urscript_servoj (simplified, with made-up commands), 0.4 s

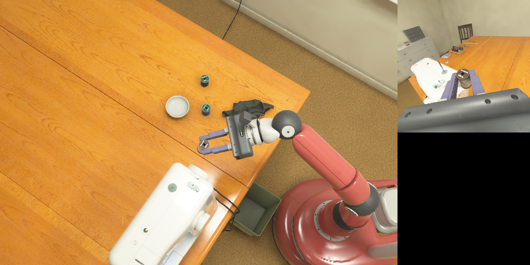R joints -14 10 -64 58 59 62 135, 572 -221 348, 95 -3 -30, -3 -100 0, 27. Torso joints 181. Camera 666 105 1453, -7 -31 -95, -98 19 1
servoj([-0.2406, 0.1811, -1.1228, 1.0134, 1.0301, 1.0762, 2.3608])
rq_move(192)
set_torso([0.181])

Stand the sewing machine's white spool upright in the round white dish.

servoj([-0.0944, 0.1368, -1.1004, 1.2307, 1.1579, 1.1568, 2.0624])
rq_move(227)
